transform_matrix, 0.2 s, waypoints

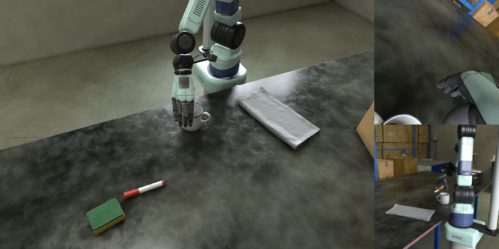R 338 -323 115, 0 -1 -100, 94 -34 0, 96, tips 15 -12 123, 21 106 124, 4 106 126, -13 107 122, -28 104 102. Camera 1011 -604 803, -64 27 -72, 38 92 0
matrix: 0.344 0.939 -0.001 0.338 0.939 -0.344 -0.005 -0.323 -0.005 0.001 -1.000 0.115; gripper: 0.096; thumb: 0.015 -0.012 0.123; index: 0.021 0.106 0.124; middle: 0.004 0.106 0.126; ring: -0.013 0.107 0.122; little: -0.028 0.104 0.102

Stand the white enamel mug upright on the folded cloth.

matrix: 0.345 0.939 -0.002 0.309 0.939 -0.345 -0.003 -0.298 -0.004 -0.001 -1.000 0.115; middle: 0.004 0.107 0.126
